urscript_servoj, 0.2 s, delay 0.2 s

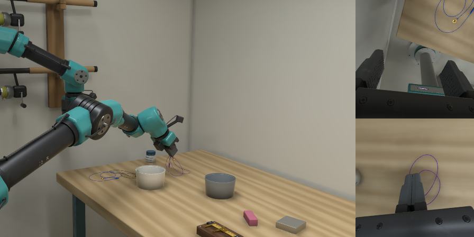R joints -21 73 47 -51 38 49, 927 31 89, 63 0 -78, -1 -100 0, 0. L joints -8 28 94 -22 63 19, 629 278 206, 0 0 -100, 0 -100 0, 94. Camera -269 -1138 521, 71 68 -17, 69 -72 3
servoj([-0.3685, 1.2737, 0.8125, -0.8859, 0.6675, 0.8610]) # right
rq_move(255) # right
servoj([-0.1393, 0.4897, 1.6414, -0.3920, 1.0938, 0.3356]) # left
rq_move(0) # left

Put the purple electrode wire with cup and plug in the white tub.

servoj([-0.4057, 1.1531, 0.7986, -0.6472, 0.8508, 0.5941]) # right
rq_move(249) # right
